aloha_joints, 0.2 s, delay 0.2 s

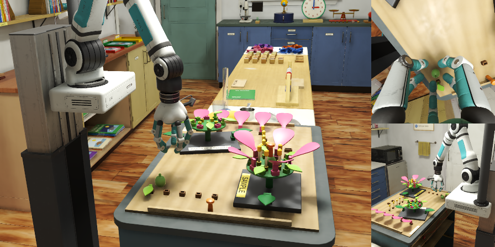R joints 28 20 127 4 35 52, 420 -182 123, -1 5 -100, 11 -99 -5, 46, tips 0 -30 146, 29 -9 146, 19 25 147, -18 25 146, -28 -9 146. Torso joints 786. Base. Camera 770 -1396 634, -23 92 -33, 97 23 -3
[0.494, 0.346, 2.218, 0.067, 0.607, 0.913, 0.29, 0.000, -0.030, 0.146, 0.029, -0.009, 0.146, 0.019, 0.025, 0.147, -0.018, 0.025, 0.146, -0.028, -0.009, 0.146, 0.786, 0.000, 0.000, 0.000]

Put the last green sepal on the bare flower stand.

[0.762, 0.489, 2.102, 0.069, 0.593, 0.736, 0.29, 0.000, -0.030, 0.146, 0.028, -0.009, 0.146, 0.019, 0.025, 0.146, -0.018, 0.025, 0.147, -0.029, -0.010, 0.146, 0.786, 0.000, 0.000, 0.000]
